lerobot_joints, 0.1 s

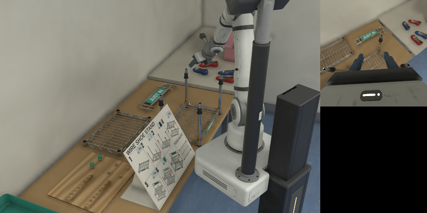R joints 30 15 124 102 15 59, 576 -232 367, 71 -12 -69, -12 -99 4, 62. Torso joints 592. Base. Camera -720 1080 1196, 67 -54 -51, -65 -76 -3
{"j1.pos": 30.0, "j2.pos": 15.4, "j3.pos": 123.9, "j4.pos": 102.4, "j5.pos": 15.2, "j6.pos": 58.8, "grip.pos": 57, "t1.pos": 591.7, "forward.pos": 0.0, "left.pos": 0.0, "turn_left.pos": 0.0}

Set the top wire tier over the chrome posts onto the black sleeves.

{"j1.pos": 24.6, "j2.pos": 15.7, "j3.pos": 123.0, "j4.pos": 99.2, "j5.pos": 15.1, "j6.pos": 62.8, "grip.pos": 57, "t1.pos": 591.7, "forward.pos": 0.0, "left.pos": 0.0, "turn_left.pos": 0.0}
